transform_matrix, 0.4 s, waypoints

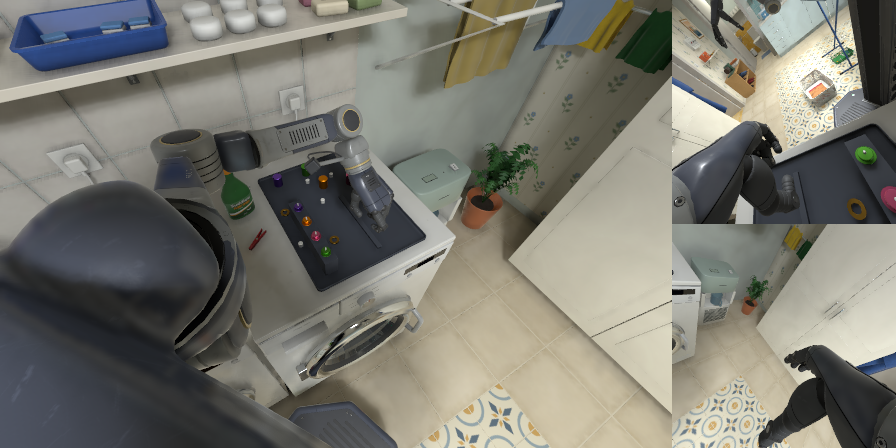R 344 -342 255, 0 0 -100, 100 0 0, 96, tips 15 -12 123, 21 106 124, 4 106 125, -13 107 122, -28 104 102. L 478 266 120, 0 -1 -100, 20 98 -1, 21, tips 17 -22 106, 17 -72 107, 6 -44 74, -10 -40 66, -21 -39 59. Base. Head 39 52. Camera 91 47 675, 48 39 -79, 63 -78 0
right matrix: 0.000 1.000 -0.002 0.344 1.000 0.000 0.000 -0.342 0.000 -0.002 -1.000 0.255; gripper: 0.096; thumb: 0.015 -0.012 0.123; index: 0.021 0.106 0.124; middle: 0.004 0.106 0.125; ring: -0.013 0.107 0.122; little: -0.028 0.104 0.102
left matrix: -0.980 0.200 0.001 0.478 0.200 0.980 -0.006 0.266 -0.002 -0.006 -1.000 0.120; gripper: 0.021; thumb: 0.017 -0.022 0.106; index: 0.017 -0.072 0.107; middle: 0.006 -0.044 0.074; ring: -0.010 -0.040 0.066; little: -0.021 -0.039 0.059
base: 0.000 0.000 0.000
head: 0.681 0.906

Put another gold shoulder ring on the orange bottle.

right matrix: 0.000 1.000 -0.004 0.344 1.000 0.000 0.001 -0.342 0.001 -0.004 -1.000 0.255
left matrix: -0.814 0.581 0.002 0.451 0.581 0.814 -0.001 0.345 -0.002 0.000 -1.000 0.033; gripper: 0.022; index: 0.016 -0.072 0.107; ring: -0.010 -0.041 0.065; little: -0.022 -0.039 0.060
